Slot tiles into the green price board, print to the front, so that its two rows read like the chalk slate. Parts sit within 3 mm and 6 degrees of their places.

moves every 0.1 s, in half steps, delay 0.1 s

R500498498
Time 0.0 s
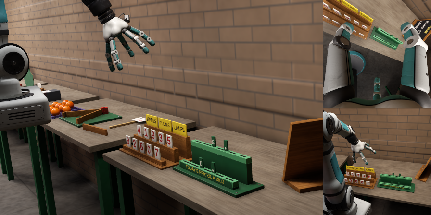C512 R469541661545589506509502400158t500410647i585472647m553573647r447573647l415472647e376443591

Ri502499499l498499499
Ri510497495l490497495
Ri519494489l481494489
Ri518494489l482494489
Ri516495489l484495489
Ri513496490l487496490
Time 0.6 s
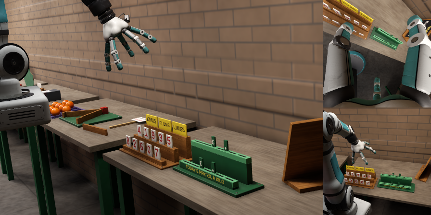C512 R469541661545589506509502400158t500410647i600467639m553573647r447573647l400467639e376443591

hold
hold
hold
B502504500
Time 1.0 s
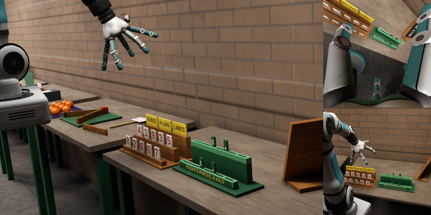C512 R469541661545589506509502400158t500410647i613463629m553573647r447573647l387463629e376443591

B507513500
R500500500 B514526500
B520539500
B525548500
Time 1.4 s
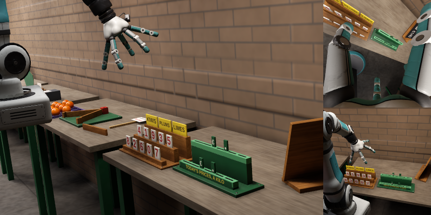C512 R469541665545589507509503400158t500410647i613463629m553573647r447573647l387463629e377443596

B527553500
B528554501
B526551501
B522544500
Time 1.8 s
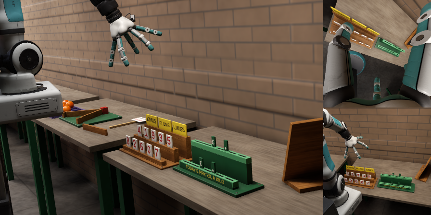C512 R473541691545589506509502400158t500410647i613463629m553573647r447573647l387463629e380443621

B517534500
B511522500
B505509500
hold
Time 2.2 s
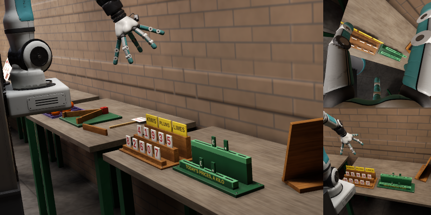C512 R475541709545589506509502400158t500410647i613463629m553573647r447573647l387463629e382443637

hold
hold
hold
hold
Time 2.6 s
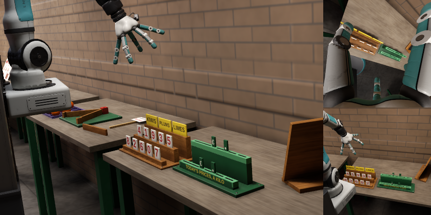C512 R475541708545589506509502400158t500410647i613463629m553573647r447573647l387463629e382443638

hold
hold
hold
R501502496498496500500t500504500m498497500r502497500
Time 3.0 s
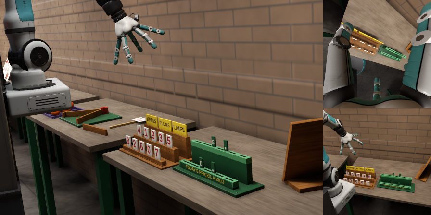C512 R475541709545589506509502400158t500410647i613463629m553573647r447573647l387463629e382443638

R505508497496490501500t500507500m496494500r504494500
R511516496495482503500t500510500m494492500r506492500
R515522493493474504500t500510500m494492500r506492500
R519526492491468504500t500509500m494492500r506492500
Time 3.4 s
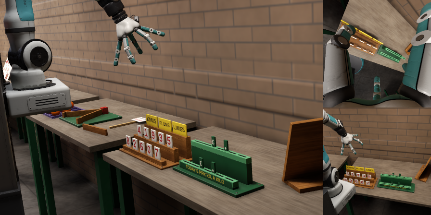C512 R476543708543590507516499401150t500417647i613463629m549567647r451567647l387463629e383443639

R521528492489466504500t500507500m494491500r506491500
R521528492489466504500t500505500m494491500r506491500
R521530492489464504500t500505500m494491500r506491500
R521530492489464504500t500506500m493491500r507491500
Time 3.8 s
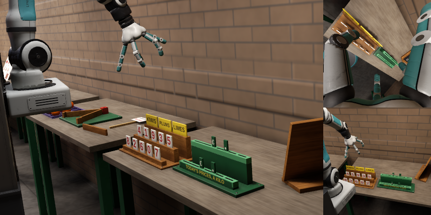C512 R480549707538592509540493409127t500427647i613463629m542557647r458557647l387463629e388443643

R519530492487464505500t500507500m493491500r507491500
R519530492487466505500t500508500m493491500r507491500
R521528492489466504500t500508500m493491500r507491500
R520528490489464504500t500508500m493491500r507491500
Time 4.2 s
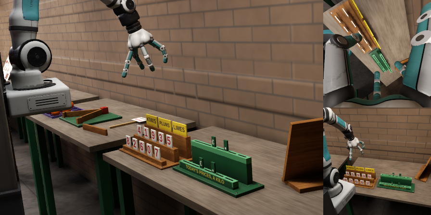C512 R484556706532594510563487423105t500435647i613463629m534547647r466547647l387463629e395444648

R520528490489464504500t500508500m493490500r507490500
R519530492489466504500t500508500m493490500r507490500
R519530492489466504500t500509500m493490500r507490500
R519528492489464504500t500510500m493490500r507490500
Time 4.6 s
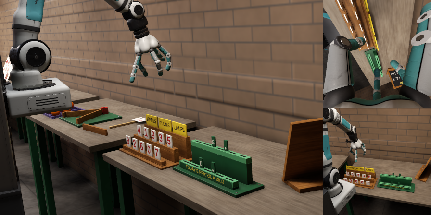C512 R489563705526596509581484443081t500444647i613463629m526536647r474536647l387463629e402446652

R519528492489464504500t500511500m493490500r507490500
R519530492489464504500t500512500m493490500r507490500
R518530490487466505500t500512499m493490499r507490499
R521528492487466505500t500512499m493490499r507490499
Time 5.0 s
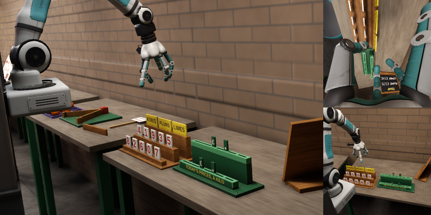C512 R493570704520598507593483468054t500457647i613463629m518525647r482525647l387463629e410449656

R521528492489464504500t500511500m496495500r504495500
R519530492489464504500t500511500m497496500r503496500
R519530492489466504500t500511500m498497500r502497500
R519530492489466504500t500509500m499499500r501499500
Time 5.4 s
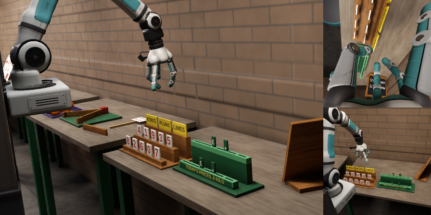C512 R497576703515599502599485495031t500471647i613463629m512517647r488517647l387463629e418453660

R517530492489466504500t500505497i498501502m496494497r504494497l502501502
R517528492489466504500t500501500i499500500m499499500r501499500l501500500
R519528492489464504500t500502500i500499500l500499500
R517528492489464504500t500504499i499500500m498498499r502498499l501500500
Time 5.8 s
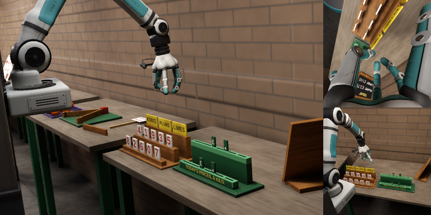C512 R501583701511599497597490522019t500479645i612464630m509513646r491513646l388464630e425457663

R515530493488466502500t500512494i496502504m494492494r506492494l504502504
R515538493488470502500t500501501i500501500m501501500r499501500l500501500
R513548495491474504500t500499501i501500499m501500500r499500500l499500499
R509560496t500501500i497501502m499499500r501499500l503501502
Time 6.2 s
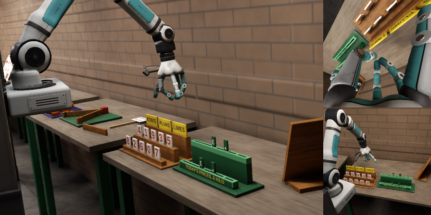C512 R505590700510599491589496546008t500487643i610464632m507509643r493509643l390464632e431462667

R505566495500496500500t500498501i502499498m501503501r499503501l498499498
R501554496t500498502m502503502r498503502
R497534497i503499498l497499498
R498516498500500498500
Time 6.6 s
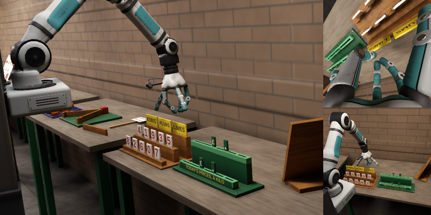C512 R507604700509599489586498552015t500484645i611464630m509512645r491512645l389464630e438469671

R497508497
hold
hold
R500498498
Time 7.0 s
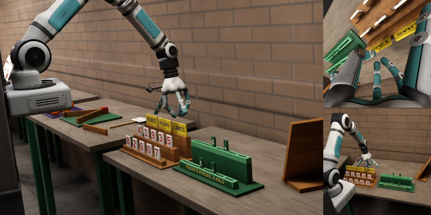C512 R507606700509599489586498552019t500482647i613464629m510514647r490514647l387464629e439470671

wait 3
R497496497
R497496495
hold
hold
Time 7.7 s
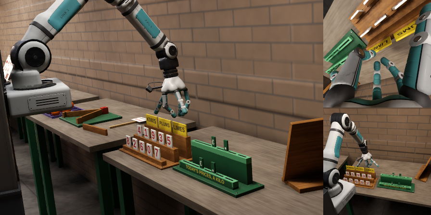C512 R506606700509599489586497552019t500482647i613464630m510514647r490514647l387464630e439470671

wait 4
R499508494
R500520492
R500534492
R501540494
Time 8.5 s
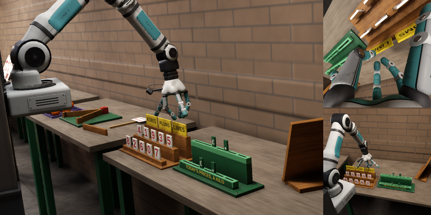C512 R507609699510599489586497552019t500482647i613464630m510514647r490514647l387464630e440471672

R499536494
R499526496
R498514498
hold
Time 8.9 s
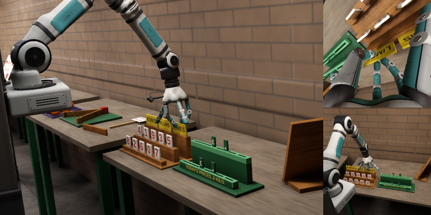C512 R507616698509599489586498552019t500482647i613464630m510514647r490514647l387464630e444475673

R500500498
hold
R499498496
hold
Rt500502500m499499500r501499500
Rt500506500m497496500r503496500
